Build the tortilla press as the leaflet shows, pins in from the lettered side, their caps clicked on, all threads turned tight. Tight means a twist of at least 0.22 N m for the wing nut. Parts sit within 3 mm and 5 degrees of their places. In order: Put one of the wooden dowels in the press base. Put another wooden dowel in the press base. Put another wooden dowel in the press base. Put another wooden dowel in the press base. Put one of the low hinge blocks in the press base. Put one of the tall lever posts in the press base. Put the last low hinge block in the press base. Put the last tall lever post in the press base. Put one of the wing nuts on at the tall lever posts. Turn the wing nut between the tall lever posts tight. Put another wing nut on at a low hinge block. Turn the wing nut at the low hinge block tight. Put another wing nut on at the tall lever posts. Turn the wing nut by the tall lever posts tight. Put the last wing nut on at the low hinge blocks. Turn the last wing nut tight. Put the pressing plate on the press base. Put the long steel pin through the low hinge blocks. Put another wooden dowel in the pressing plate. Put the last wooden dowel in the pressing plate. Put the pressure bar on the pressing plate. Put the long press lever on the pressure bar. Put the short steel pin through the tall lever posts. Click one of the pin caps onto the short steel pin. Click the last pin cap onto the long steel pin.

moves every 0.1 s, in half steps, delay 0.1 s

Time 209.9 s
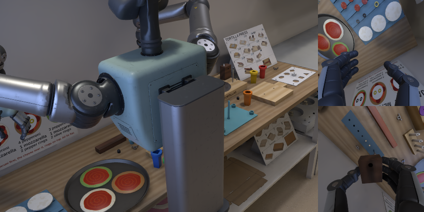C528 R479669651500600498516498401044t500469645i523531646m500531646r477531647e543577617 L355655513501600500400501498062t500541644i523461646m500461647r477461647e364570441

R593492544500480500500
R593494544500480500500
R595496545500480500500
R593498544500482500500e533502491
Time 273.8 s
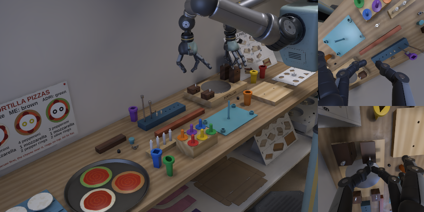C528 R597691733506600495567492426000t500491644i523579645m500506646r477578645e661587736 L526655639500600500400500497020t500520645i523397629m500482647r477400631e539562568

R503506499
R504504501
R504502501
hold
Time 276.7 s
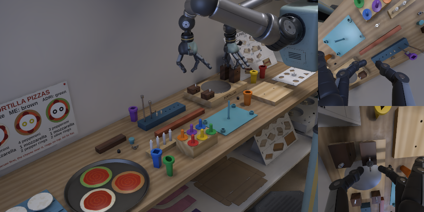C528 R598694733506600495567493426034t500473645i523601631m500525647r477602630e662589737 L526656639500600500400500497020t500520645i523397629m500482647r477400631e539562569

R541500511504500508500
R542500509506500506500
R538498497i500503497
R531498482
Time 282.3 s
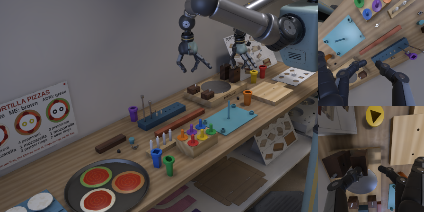C528 R609695731501600499567499425040t500467645i523601631m500525647r477602629e673587741 L527655639500600500400500497020t500520645i523397629m500482647r477400631e539562568

R485500466t500506500
R469500472t500506499
R458498486t500504499
R459498504t500502500
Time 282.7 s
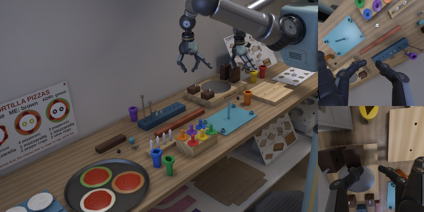C528 R605695726502600499566498425032t500475644i523601631m500525647r477602629e668588740 L527655639500600500400500497020t500520645i523397629m500482647r477400631e539562569

R468498522
R482498534t500497501
R501500537t500495501
R519500537
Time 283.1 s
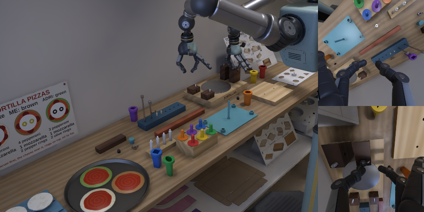C528 R600695731502600499567498426030t500477644i523601631m500525647r477602629e666589738 L526656639500600500400500497020t500520645i523397629m500482647r477400631e539562568

R533500527t500494501
R543500515
R535500505
Re506494502
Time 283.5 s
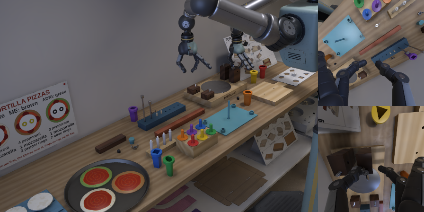C528 R606695735501600499567498426037t500470645i523601631m500525647r477602629e672588741 L527655639500600500400500497020t500520645i523397629m500482647r477400631e539562568

R500498500t500502500
R484496502t500503500
R477498502t500503500
R477498502
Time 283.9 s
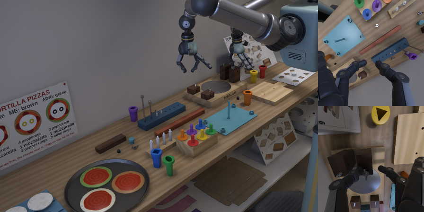C528 R603695735501600499567498426035t500472645i523601631m500525647r477602629e669588740 L527655639500600500400500497020t500520645i523397629m500482647r477400631e539562569

R482498502
R489496502
R496498502
R500498500
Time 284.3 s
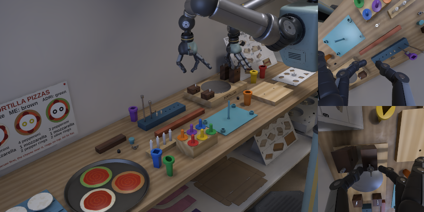C528 R600695736502600499567498426034t500473645i523601631m500525647r477602629e666588738 L526655639500600500400500497020t500520645i523397629m500482647r477400631e539562568

hold
hold
Rt500501500i500502498
R500498500500506500500t500505500m500496500
R498496499500514500500t500506500m500495500
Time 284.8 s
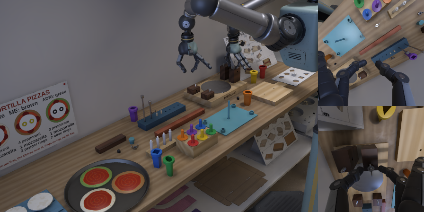C528 R600695736501600499566498425033t500474645i523601631m500524647r477602629e666588738 L527655639500600500400500497020t500520645i523397629m500482647r477400631e539562568

R499496497500522500500t500506500i500502498m500495500
R501498498502530501500t500506500m500495500
R503500499501548503500t500502500m500499500
R504500501499564502500t500507498i500501499m500490497r500498502
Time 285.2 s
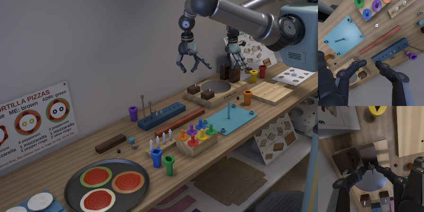C528 R599694735501600499545499411021t500480645i523600631m500519647r477602629e666590739 L526655639500600500400500497020t500520645i523397629m500482647r477400631e539562568

R506500502500572500500t500502500i500502498m500499500r500501500
R504498501500572500500t500504499m500497499
R503498499500572500500t500508497i500500499m500490497r500497503e501516503
R503498499502572501500t500499500i500504496m500501501r500500499e500498500
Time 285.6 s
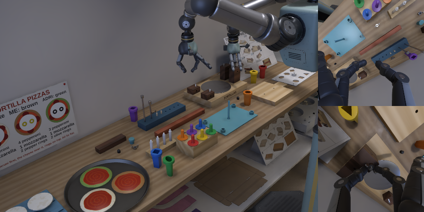C528 R599694736500600498493498400012t500485644i523599633m500514645r477601630e668594740 L527655639500600500400500497020t500520645i523397629m500482647r477400631e539561569

R503500499502574501500i500504496e497496498
R503498502500574500500i500504496
R503498502499572502500t500497501m500502501r500502498e500502500
R503500502502574501500t500498501e498496499
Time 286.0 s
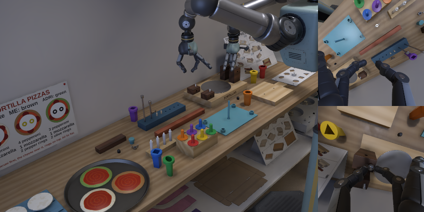C528 R600694736499600498442498419016t500482645i523598633m500516647r477599633e669594740 L527655639500600500400500497020t500520645i523397629m500482647r477400631e539562569

R504500501502574501500r500502498
R503500499502572501500e503508502
R503500502500572500500e498496499
R502500501500568500500i500504496r500505495
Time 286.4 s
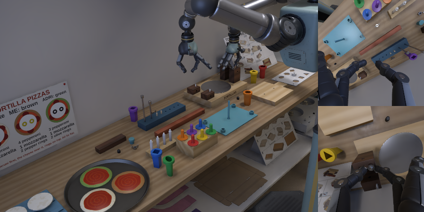C528 R600694736499600499408499461018t500481645i523597634m500517647r477597634e669594741 L527655639500600500400500497020t500520645i523397629m500482647r477400631e540562568

R502500501500542500500m500499500
R503500502500516500500t500501500
hold
Rt500502500i500504497
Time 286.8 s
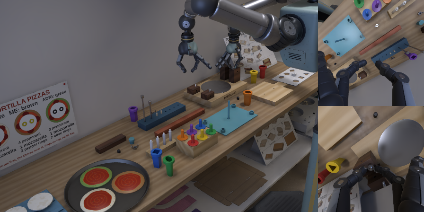C528 R600694736499600499402499479018t500481646i523597634m500517647r477598633e669595741 L527655639500600500400500497020t500520645i523397629m500482647r477400631e540562569

hold
Rt500502499m500498500
R504500501502506501500t500503499i500504496
R504500501502534501500e500494500
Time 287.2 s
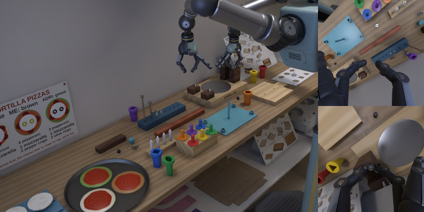C528 R600694736499600500402499480018t500481645i523600632m500517647r477598633e669595741 L527655639500600500400500497020t500520645i523397629m500482647r477400631e540562569

R504500501499562502500i500504497m500498499e497490498
R503500499500574500500t500503499i500502498m500497499
R503500499502572501500i500504497
R503500499502546501500i500502498
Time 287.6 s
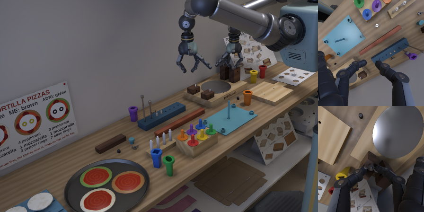C528 R600694736499600500404499528019t500481645i523602630m500518647r477598633e669595741 L527655639500600500400500497020t500520645i523397629m500482647r477400631e539562569

R504500501500520500500t500504499i500501499m500496499
hold
Rt500504498i500502498m500495498
Rt500505498
Rm500494498
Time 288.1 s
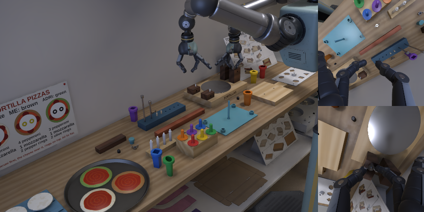C528 R600694736499600500406499534019t500481645i523601631m500518647r477598633e670595741 L526655639500600500400500497020t500520645i523397629m500482647r477400631e539562569

R502500501500502500500t500502498m500496498
R502500501500488500500t500499498m500499498
R502500501500474500500t500499499m500500499
R502498501500468500500t500498499m500501499
R504496501500468500500t500498500m500502500e497488498
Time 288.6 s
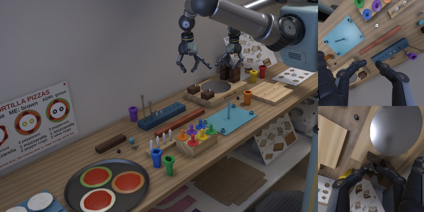C528 R600695736499600500402499521019t500480644i523601631m500517646r477598633e669595741 L526655639500600500400500497020t500520645i523397629m500482647r477400631e539562568

R504498501500480500500t500498501m500502500
Rt500498501m500502501
Rm500502501
hold
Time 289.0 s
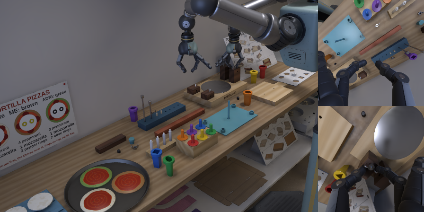C528 R600695736499600500400499509025t500478644i523601631m500521646r477598633e669593741 L527655639500600500400500497020t500520645i523397629m500482647r477400631e539562569

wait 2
R504478498
R504460498
R503452499e501466496
R504456498e498456492
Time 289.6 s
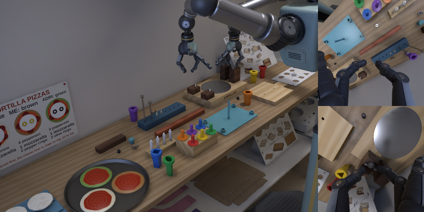C528 R600689736499600500400499509025t500478644i523601631m500521646r477598633e670589740 L527655639500600500400500497020t500520645i523397629m500482647r477400631e539562568

R501472498e497470493
R503490499e495492497
Re497498498
hold
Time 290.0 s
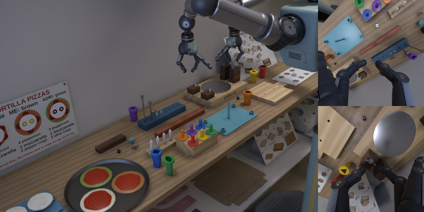C528 R600684736499600500400499509025t500478644i523601631m500521646r477598633e670585740 L527655639500600500400500497020t500520645i523397629m500482647r477400631e539562569

hold
B501500500
B507500500
B516501501
